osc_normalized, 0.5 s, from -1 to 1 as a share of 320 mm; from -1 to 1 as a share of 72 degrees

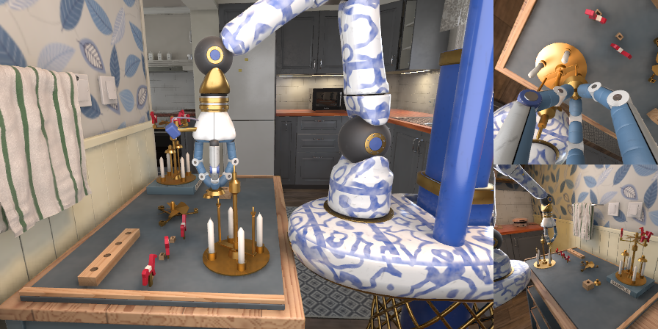R 394 67 1001, 2 1 -100, 9 -100 0, 8, tips 0 -11 145, 10 6 146, -11 6 146. Camera 321 668 1191, 1 -97 -25, -100 -1 -1

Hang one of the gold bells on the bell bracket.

[-0.010, -0.008, -0.014, 0.000, 0.000, 0.000, 1.00, 0.000, 0.000, 0.000, 0.000, 0.000, 0.000, 0.000, 0.000, 0.000]
